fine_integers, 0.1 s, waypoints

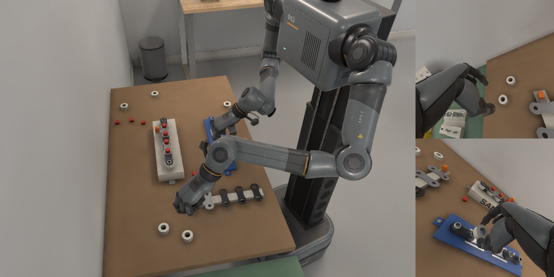R 362 -82 81, 0 -1 -100, 94 -35 1, 16, tips 16 24 123, 26 69 125, 6 44 64, -13 42 57. L 622 200 155, 0 0 -100, -99 -17 0, 30, tips 17 -14 124, 26 -78 125, 6 -44 75, -13 -40 67. Base. Camera 821 763 1012, -30 -66 -69, -90 43 -2
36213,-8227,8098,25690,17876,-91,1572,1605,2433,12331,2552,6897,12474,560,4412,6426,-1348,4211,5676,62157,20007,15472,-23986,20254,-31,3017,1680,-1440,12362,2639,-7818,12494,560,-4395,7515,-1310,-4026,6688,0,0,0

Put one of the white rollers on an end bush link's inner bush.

36624,-7800,4937,25608,17842,52,171,1894,3948,12018,2457,5412,12050,560,4412,6490,-1332,4174,5693,62214,20020,15438,-23987,20254,-27,3002,1668,-1432,12360,2649,-7737,12513,560,-4399,7542,-1311,-4027,6760,47,-1,8
